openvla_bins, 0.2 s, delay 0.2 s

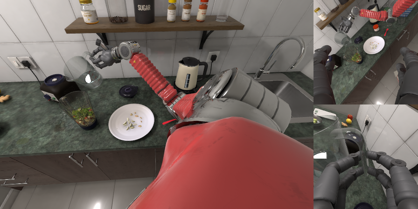R -322 -237 684, -87 -1 49, 18 -93 31, 1, tips 19 -8 146, 18 9 145, -18 9 145, -18 -9 146. L -369 59 130, 41 -24 88, 69 72 -12, 126, tips 18 74 147, 18 -74 147, -18 -74 147, -18 74 147. Camera 655, 0 -68 -73

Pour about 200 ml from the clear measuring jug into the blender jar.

128 128 128 128 128 128 0 128 128 128 128 128 128 128 128 128 128 128 128 128 128 128 128 128 128 255 128 128 128 128 128 128 128 128 128 128 128 128
